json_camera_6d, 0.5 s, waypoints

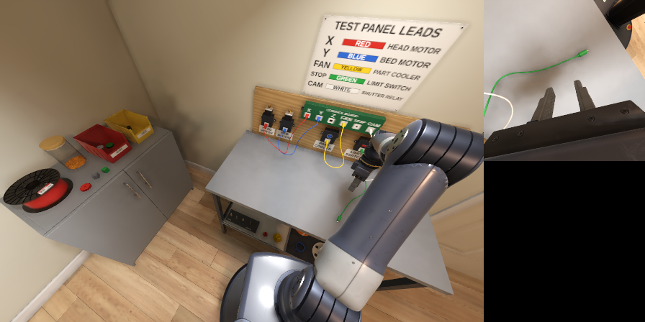R 488 109 702, -7 80 59, -77 34 -54, 38. Base. Camera 1537, 0 -66 -75
{"arm": {"position": [0.488, 0.109, 0.702], "rotation": [0.633, 0.494, -0.596, -0.771, 0.335, -0.541], "gripper": 0.038}, "base": [0.000, 0.000, 0.000]}

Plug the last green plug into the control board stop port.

{"arm": {"position": [0.466, 0.160, 0.685], "rotation": [0.160, 0.419, -0.894, -0.979, -0.048, -0.198], "gripper": 0.038}, "base": [0.000, 0.000, 0.000]}
